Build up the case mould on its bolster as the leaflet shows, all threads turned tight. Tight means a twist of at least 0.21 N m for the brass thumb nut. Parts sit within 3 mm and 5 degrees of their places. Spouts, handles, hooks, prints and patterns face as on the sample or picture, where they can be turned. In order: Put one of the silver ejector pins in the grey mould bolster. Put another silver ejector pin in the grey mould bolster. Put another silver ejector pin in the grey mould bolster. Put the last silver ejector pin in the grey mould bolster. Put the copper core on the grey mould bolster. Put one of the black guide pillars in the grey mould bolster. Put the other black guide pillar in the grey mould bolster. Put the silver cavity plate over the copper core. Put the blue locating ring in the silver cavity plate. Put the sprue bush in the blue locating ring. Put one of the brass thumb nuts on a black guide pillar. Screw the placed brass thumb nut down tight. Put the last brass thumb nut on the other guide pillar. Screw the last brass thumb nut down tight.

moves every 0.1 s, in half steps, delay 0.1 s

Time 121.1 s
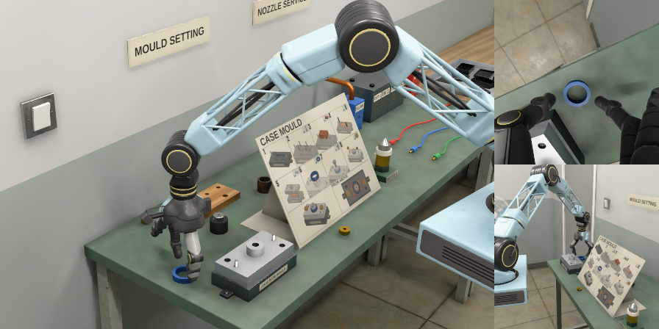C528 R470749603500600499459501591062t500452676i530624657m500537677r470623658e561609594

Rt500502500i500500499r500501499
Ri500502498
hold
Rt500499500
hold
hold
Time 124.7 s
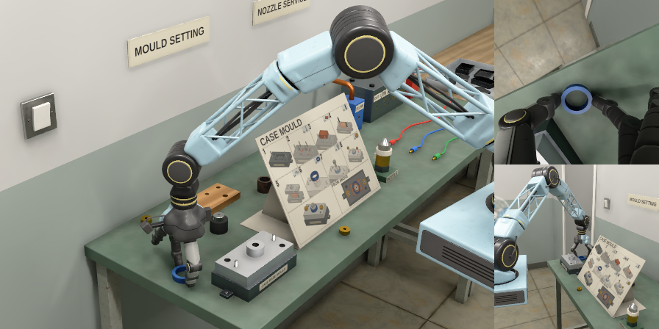C528 R470755603500600500460500591052t500461676i530621660m500536678r470621660e559612593

Rt500511498i500492506m500484497r500492506
Ri500492506m500485497r500492506
Ri500492506r500492505
Ri500492505r500492505
R501494502i500492505r500492505
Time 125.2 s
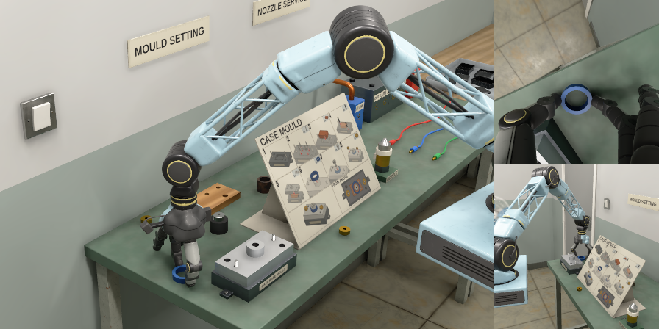C528 R470755603500600500460500591052t500461676i530609669m500536678r470608669e559612594

R503472500r500492505
R511446501500504500500i500494503r500492505
R537422502500506500500r500491504
R565412504500508500500i500495502
R592418508502508499500i500495502r500496502
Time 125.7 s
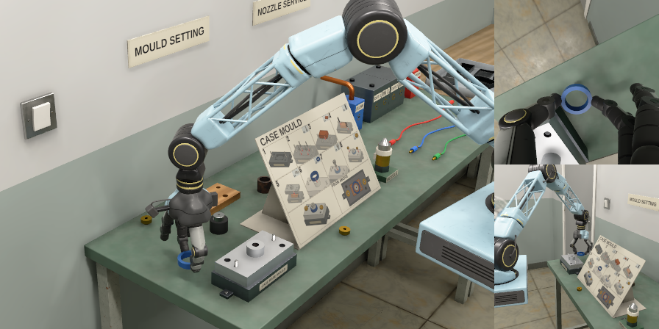C528 R477740603499600500463500593051t500461676i530600674m500536678r470596676e569599593

R609432509502508499500i500495502
R614446509500506497500
R614460509500506497500
R597488508500506497500
R575514506500506497500
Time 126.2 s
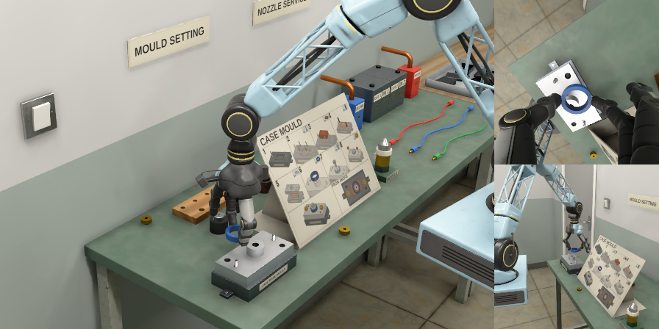C528 R506728606499600500469499595051t500461676i530595676m500536678r470595676e591580594

R541528504
R517526501
R504516499
hold
hold
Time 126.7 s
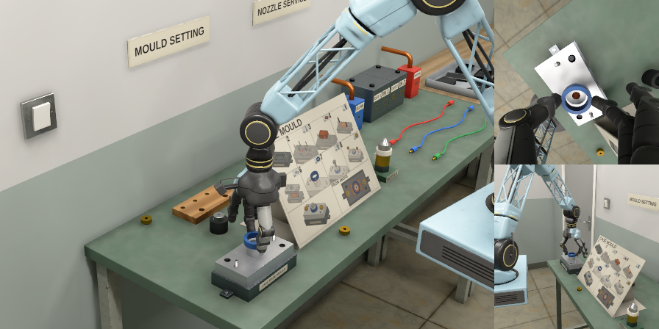C528 R511733606500600501471499596051t500461676i530595676m500536678r470595676e591580594

hold
R500502500
R500506500498500501500
R500510500
R500510500498500501500
R502510499
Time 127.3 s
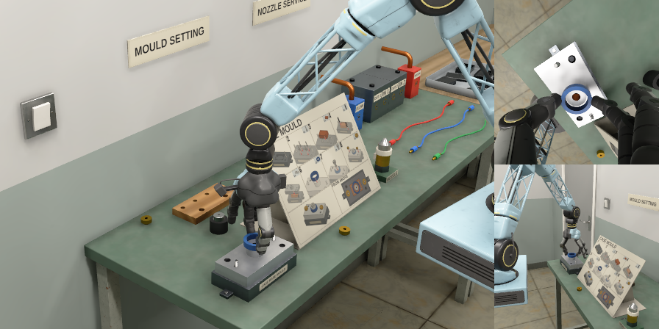C528 R511734606500600500471500596051t500461676i530595676m500536678r470595676e590580594

R502512499
R500510500
R500510500
R500510500
R500510500
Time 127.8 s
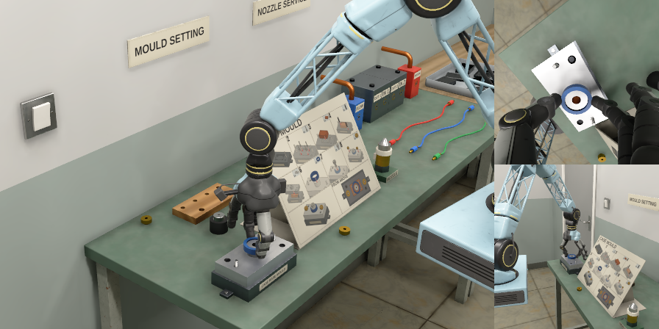C528 R511737606499600500471500596051t500461676i530595676m500536678r470595676e588582594

R500508500
R501508502
R503508500
hold
R500500500
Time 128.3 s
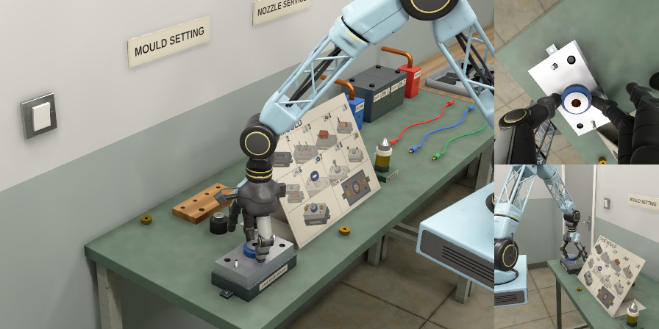C528 R511739606499600500471500596051t500461676i530595676m500536678r470595676e587583594

hold
hold
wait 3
R500498500t500509498m500486497
R500496500t500504499m500494499
Rt500499500m500500501
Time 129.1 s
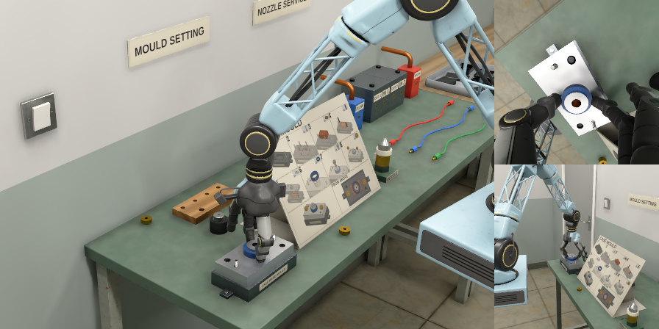C528 R511739606499600500471500596052t500461676i530595676m500536678r470595676e587583594

Rm500501500
Rt500499500
Rt500499500m500500499
Rt500498500m500501500
Rt500494500i500505497m500505500r500505497
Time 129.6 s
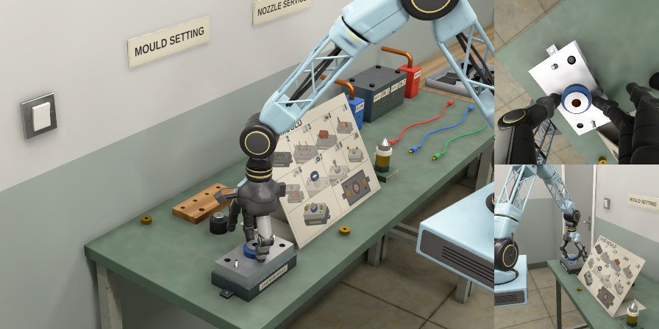C528 R511739606499600500471500596056t500459676i530595676m500538678r470595676e587582595

Rt500495500i500515492r500517491
Ri500517490r500520488
R501496502t500502500i500524484m500497500r500524483
R500478503t500507500m500493500
R492460509501502502500t500510500m500490500
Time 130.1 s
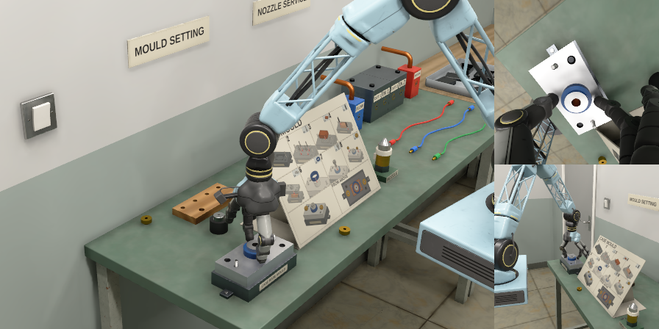C528 R511737606499600500471500596059t500457676i530622660m500540678r470621660e589582595

R464458532501510507500t500501500m500498500r500503497
R434470558501520513500t500511498i500499501m500483496r500498502
R416492571502528514500t500502500i500500499m500498500r500501500
R413506573502532514500t500505500m500498500
R437512589499532511500t500508499i500500499m500490498r500499501
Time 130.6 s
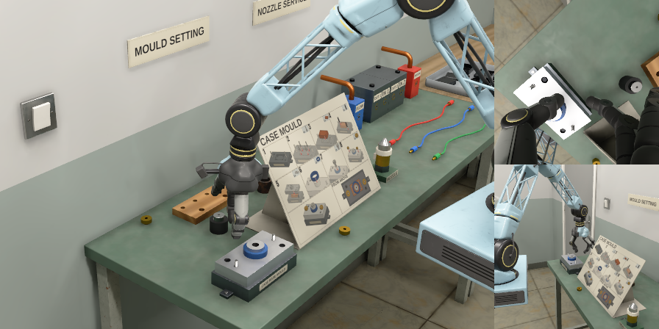C528 R494732620490599502490497599041t500465676i530621660m500530678r470625657e584585598

R467512611498528507500t500522493i500499501m500467487r500496504
R488512620498524501500t500501500i500505495m500502501r500501499
R496514615499522498500i500505496
R498520595499520496500
R502524575498518494500i500505496
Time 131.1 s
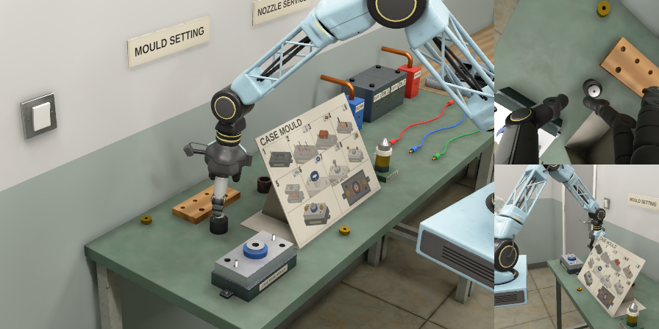C528 R489736649490600503513499599033t500470675i530621660m500527678r470624657e576592610

R501524544499512496500i500504496
R500524521500506497500
R500514506m500501500
hold
hold
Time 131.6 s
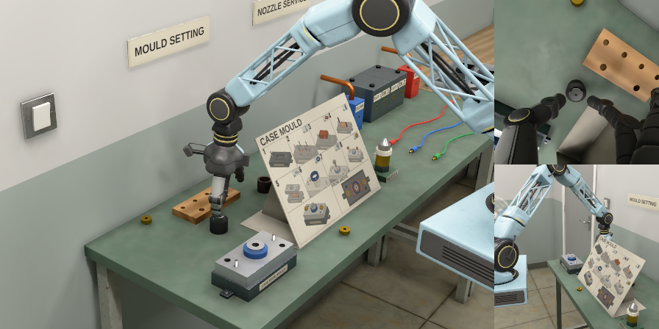C528 R489741656493600502519499598038t500469675i530625657m500530678r470625657e572596613

hold
R500514500
R500528500
R500532500
R502526499
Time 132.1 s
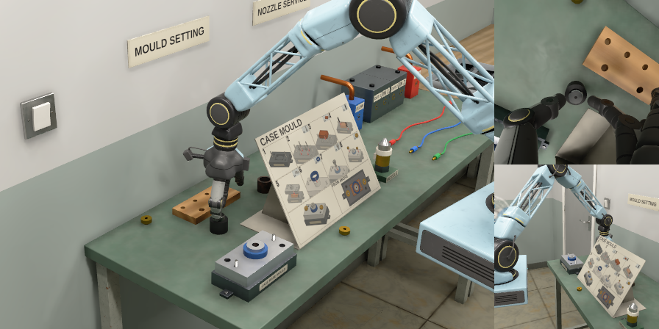C528 R489745656493600502519499598038t500469675i530625656m500530678r470625657e570598614

R503514500
R500504500
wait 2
Rt500501501m500498500
Rt500504501m500495500
hold
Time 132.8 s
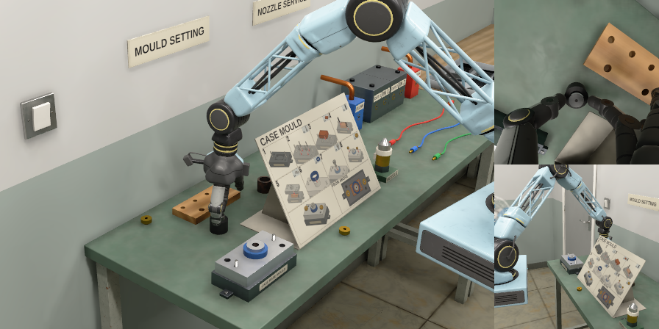C528 R489747655493600502519499598037t500469676i530625656m500529678r470625657e569599614

Rt500505500m500495500
Rt500506500m500495500
Rt500506500m500495500
Rt500501499m500499499
Rt500503499i500497503m500494498r500498502
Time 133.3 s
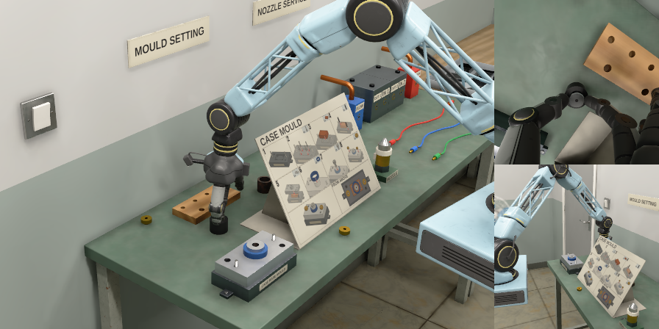C528 R489747655493600502519499598026t500475677i530625656m500524679r470625657e569599614

Rt500506497i500493506m500489496r500493506
Rt500506498i500493506m500490497
Rt500507498i500492506m500490497r500492506
Rt500506498i500492506r500492506
R501500502i500492506r500492506
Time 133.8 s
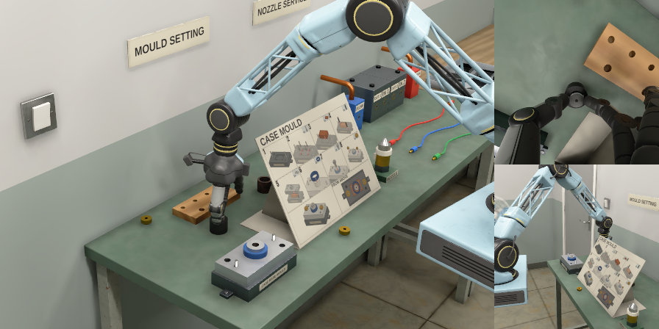C528 R489747655493600502519499598025t500475676i530615665m500523678r470615665e569599614

Ri500492505r500492505
Ri500492505r500492505
Ri500492505r500492505
R500498500i500492505r500492505
R500496500i500492504r500494503
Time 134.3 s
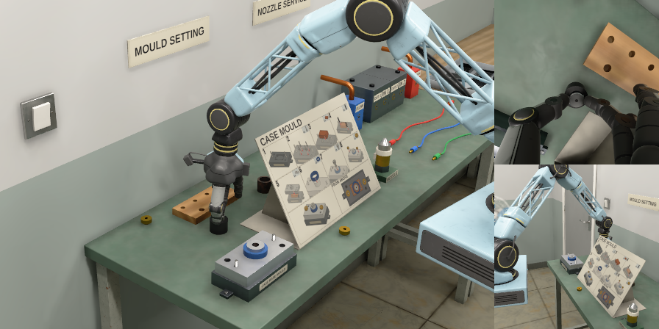C528 R489747656493600502519499598025t500475676i530603673m500523678r470603673e569599614

R500490500
R500484500
R500474500i500496501r500497501
R502464499
R502464499i500498501r500496501
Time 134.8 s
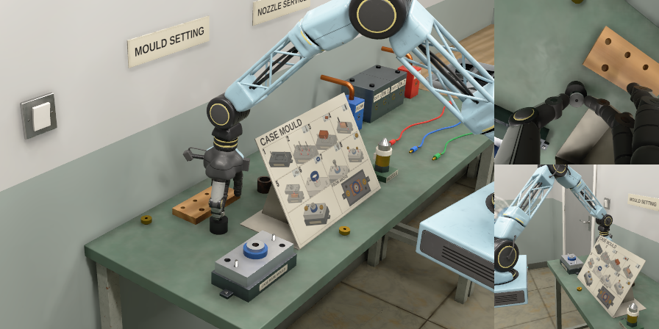C528 R489742656493600502519499598025t500475676i530595676m500523678r470597675e572596613

R501472502
R498486501
R500496500
hold
hold
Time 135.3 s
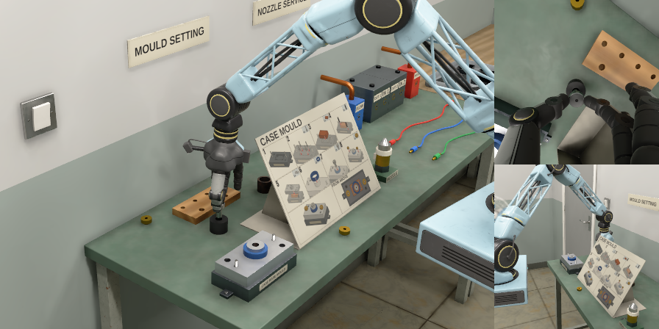C528 R489738655493600502519499598025t500475676i530595676m500523678r470594676e573595613

R500488479
R499476450
R498460419500496500500
R498450401500494500500
R496442389500492500500
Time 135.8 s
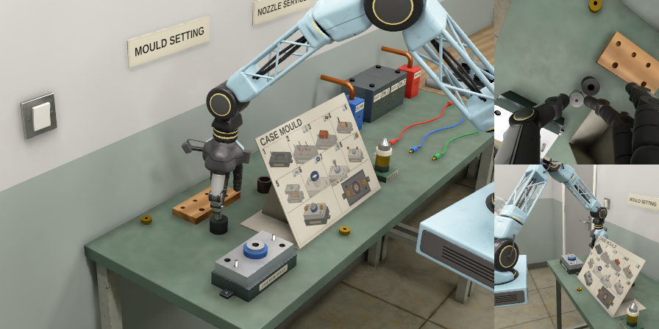C528 R489730640493600502516499599025t500475676i530594676m500523678r470594676e578589604

R498440388500492500500
R513446409500486500500
R535456430499482498500
R565476438497486500500
R588500437497490500500
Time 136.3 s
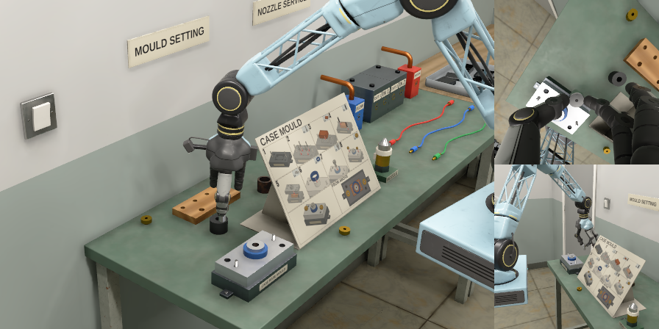C528 R496718617492600501505499600025t500475676i530594676m500523678r470594676e592579595

R588516442
R570524455
R540530473t500504499m500496499
R518526487t500503500m500497500
R505516496t500499502i500530481m500504503r500530481
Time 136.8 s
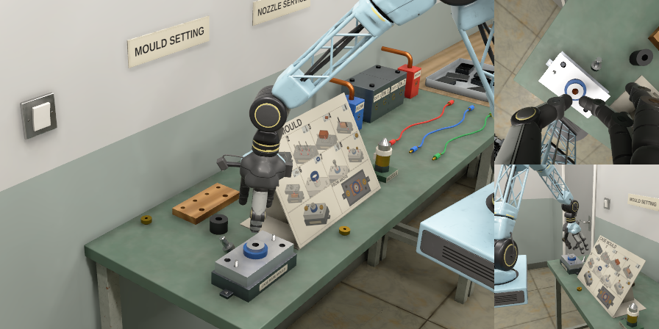C528 R511724606492600501502500600008t500481674i530594676m500513675r470594676e599575592

Rt500501502m500501503
Rm500500502
Rt500504501m500496501
Rt500505500m500495500r500503498
Rt500505500i500501499m500495500
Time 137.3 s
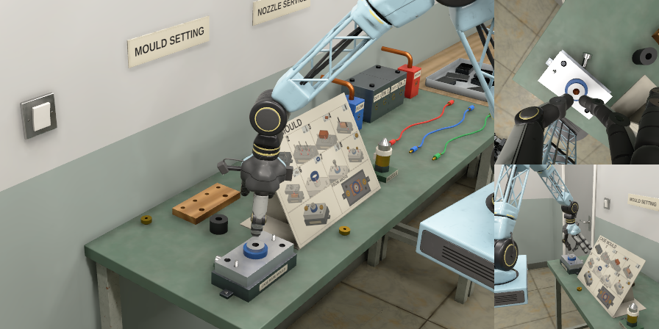C528 R511725606492600500502500600005t500484676i530624658m500512678r470625657e599575592

Rt500505500m500494500
Rt500505500
Rt500505500
R490506504500502494500t500500501m500502500
R474516507501504486500t500489500m500512500
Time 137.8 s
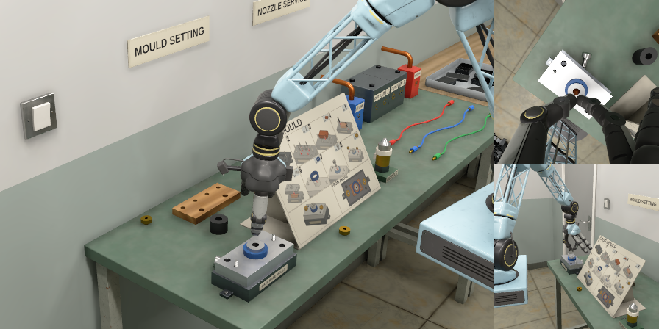C528 R511725606494600501503500600000t500488677i530625657m500509679r470625657e598576592

R455528513502508475500t500479499m500521499e421552500
R441536517502510469500t500479499m500521499e399570522
R438540520502510466500e394582537
R442540519502510469500e401586544
R445540516503510470500e409590545
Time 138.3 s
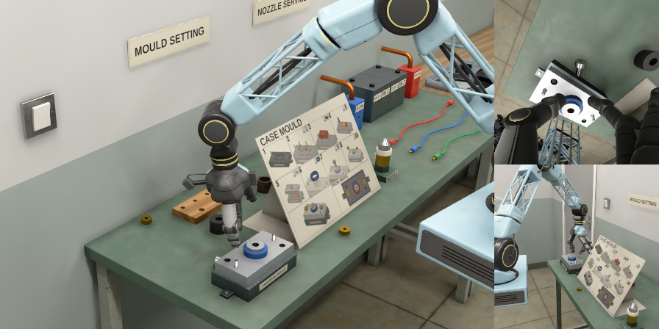C528 R497734610521598502511495599042t500467676i530625657m500532678r470625657e573595598

R451540514503508473500e417594538
R461538513503508473500e425594520
R474532507502508477500e441580506
R487526503501504489500e467548502
R494518502e487520501
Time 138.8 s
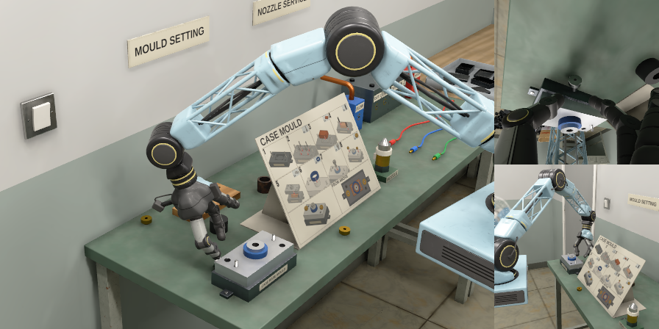C528 R488744613542591503516490598044t500465676i530625657m500533678r470625657e555616603

Re497504500
R502502499
hold
hold
R501500502
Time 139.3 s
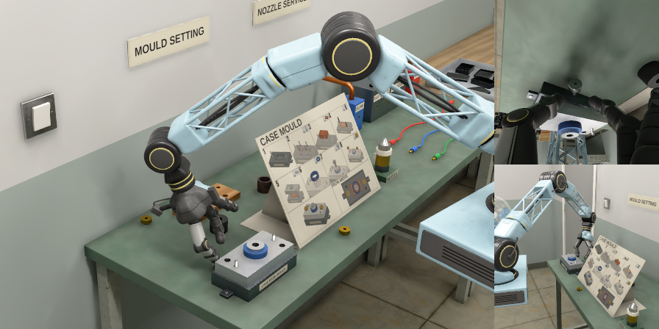C528 R488745613542591503516490598044t500465676i530625657m500533678r470625657e555617603

R500506503
R498510501
R498512501500502500500
R500512500
R501510502
R500510500
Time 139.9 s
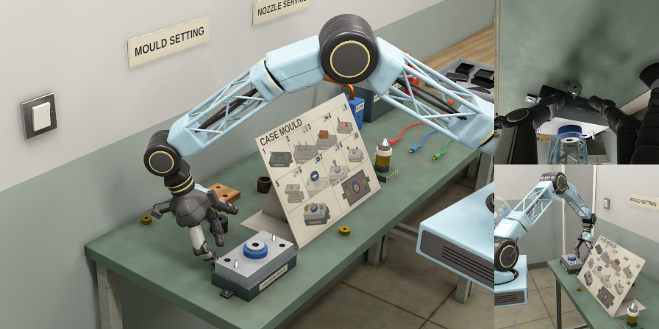C528 R488748613542591502517490598044t500465676i530625657m500533678r470625657e554619603

R500510500
R500510500
R501510502
R501512502
R501512502
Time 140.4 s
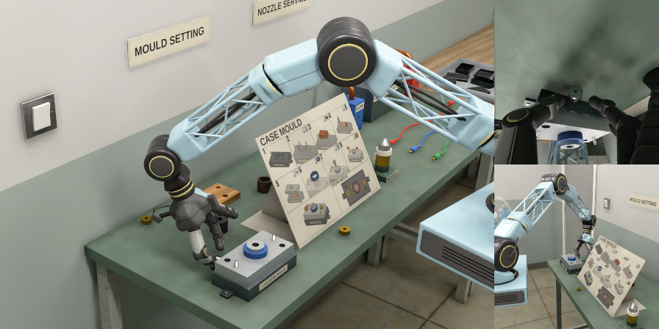C528 R488751613542591502517490598044t500465676i530625657m500533678r470625657e553620603

R500512500
R500510500
R500510500
R500510500
R500508500
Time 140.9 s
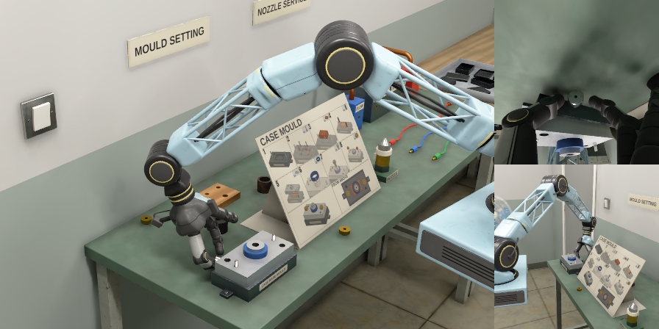C528 R488754613542591502517490598044t500465676i530625657m500533678r470625657e552622603

R500500500
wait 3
Rt500499500
hold
hold
Rt500504500m500496500
Rm500495500
Rt500504500
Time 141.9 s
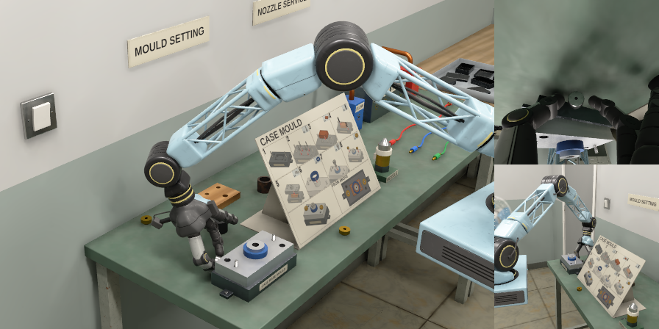C528 R487754613542591502517490598039t500468676i530625657m500530678r470625657e552622603

Rt500504500m500495500
Rt500504500m500495500
Rt500504500m500495500
Rt500504500m500495500
Rt500504500m500495500
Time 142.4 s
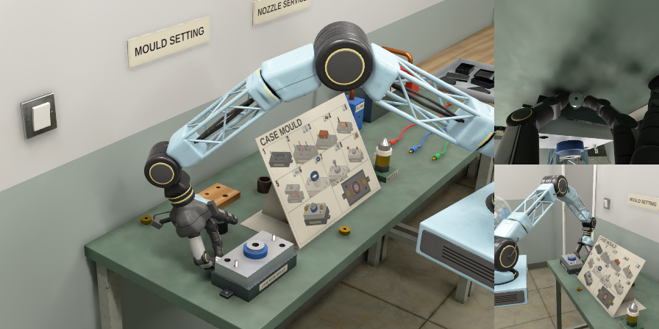C528 R488754613542591502517490598027t500473676i530625657m500524678r470625657e552622603

Rt500501500m500497499
Rt500504499i500497503m500492497r500497502
Rt500508497i500493506m500486495r500493506
Rt500509497i500493506m500486495r500493506
Rt500510497i500492506m500486495r500492506
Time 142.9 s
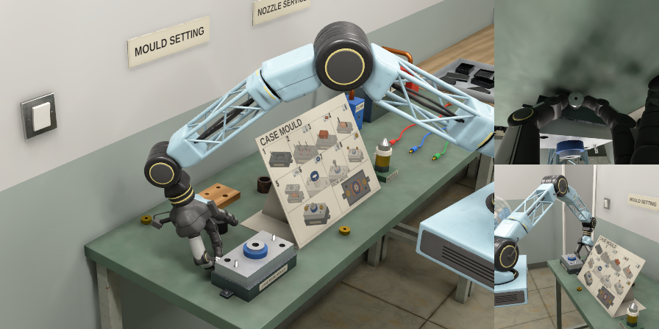C528 R487754613542591502517490598024t500474676i530619662m500522678r470619662e552622603

Ri500492506r500492506
Ri500492506r500492506
Ri500492505r500492505
R501498502i500492505r500492505
R501492502i500494504r500493504
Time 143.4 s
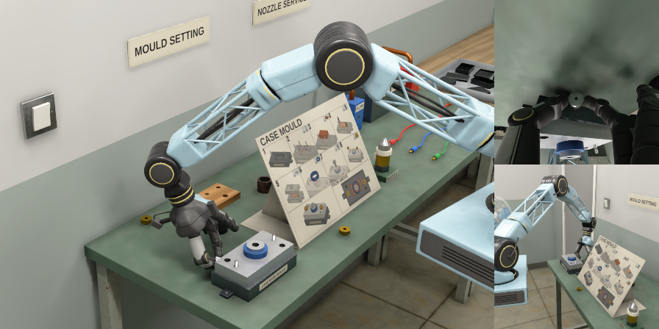C528 R488754613542591502517490598024t500474676i530607670m500522678r470607670e552622603

R501482502i500493504r500493504
R502474499501500502500
R502468499501500507500i500498501r500495502
R503454500502498517500i500498501e538440480
R506434500504498529500i500498501r500497501e563412456
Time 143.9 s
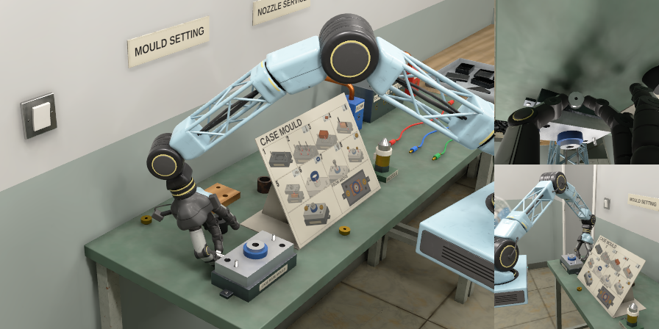C528 R488747614536593503517490598024t500474676i530601674m500522678r470598675e557614601

R506422498505498536500r500496502e578402443
R506418498506498540500e588404439
R504416502504498541500e595408444
R504420502506498543500
R492442507507496547500
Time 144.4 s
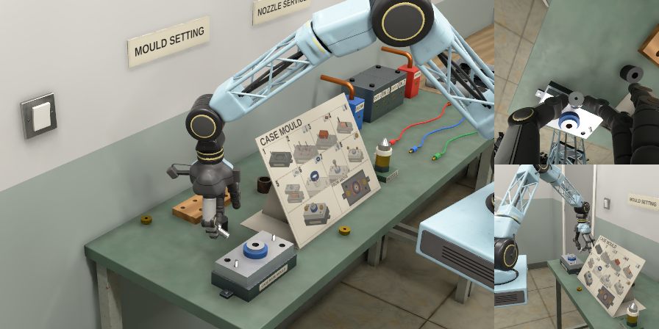C528 R488726613499600507519493598024t500474676i530599675m500522678r470594677e580589588

R481468511508496552500
R469492516508498552500
R456518520508498549500
R446540526508498546500
R441556527507498544500
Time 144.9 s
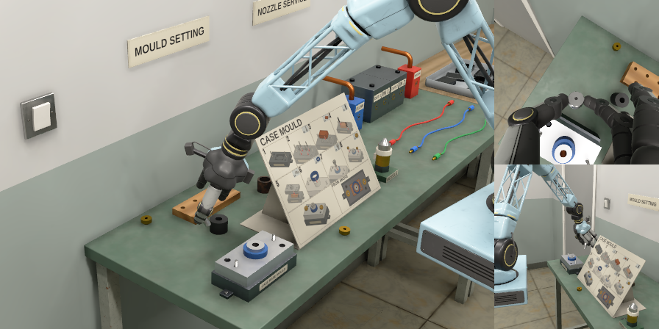C528 R477726618455588513519495598024t500474676i530599675m500522678r470594677e588582591

R440568531506498543500
R440574531506498543500
R446574526506498543500
R459566517506498540500e428570552
R477550510502498527500e447558530
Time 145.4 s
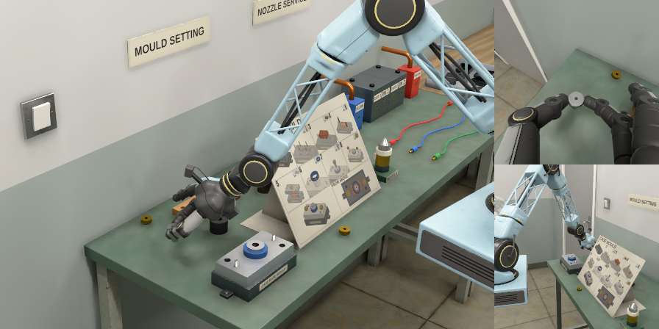C528 R462742625426565517519496598024t500474676i530599675m500522678r470594677e571597606

R489536502e466538516
R497520500498498504500e484520509
Re493508504
hold
hold
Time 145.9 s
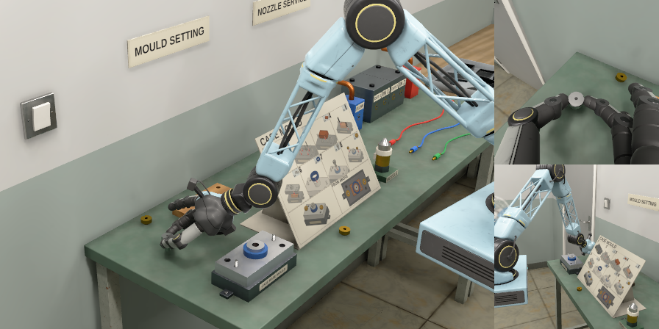C528 R460747626422560515518498598024t500474676i530599675m500522678r470594677e566602608

R500500500
hold
R500502500
R500506500501500502500
R500508500
R502508499
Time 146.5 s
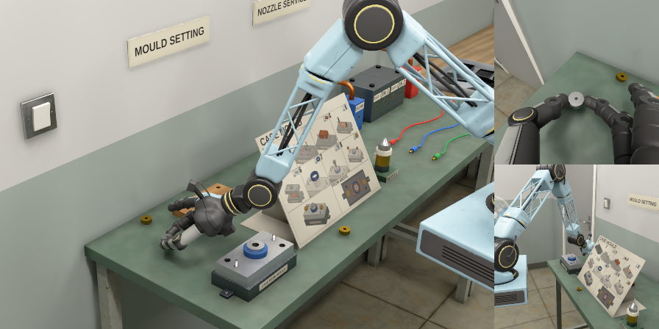C528 R460749626422560516518497598024t500474676i530599675m500522678r470594677e565603608

R503506500
R503504500
R500504500
R500504500
R500504500
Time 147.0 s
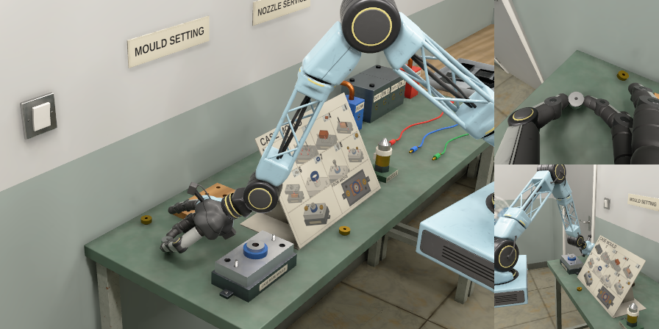C528 R460750626421560516518497598024t500474676i530599675m500522678r470594677e564604608

R500504500
hold
R501502502
R501500502
hold
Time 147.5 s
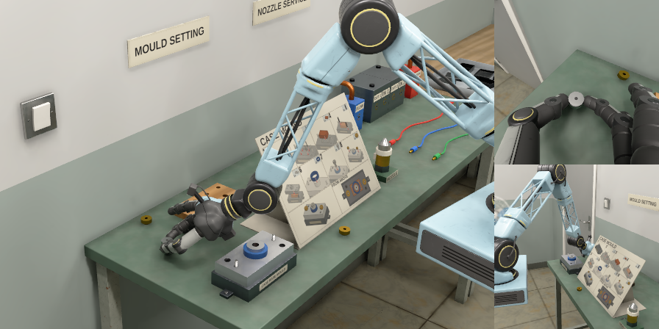C528 R460751626421560516518497598024t500474676i530599675m500522678r470594677e564604608

hold
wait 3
R502500499t500505499m500492498
Rt500501500m500499500
Rt500499500m500501500
hold
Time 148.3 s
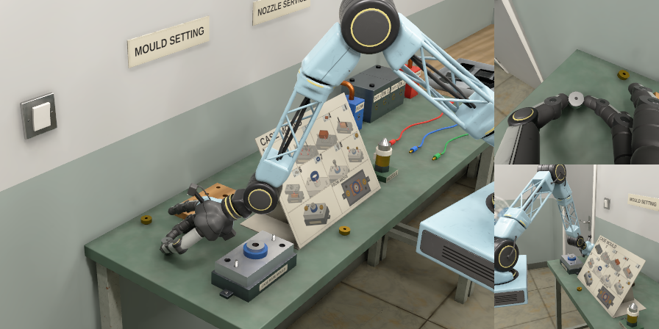C528 R460751626421560516518497598027t500473676i530599675m500523678r470594677e564604608

Rt500499500m500500499
Rt500499500m500501500
Rt500495500m500504500
Rt500494500i500512493m500507500r500515492
Rt500496500i500519488m500505500r500520488
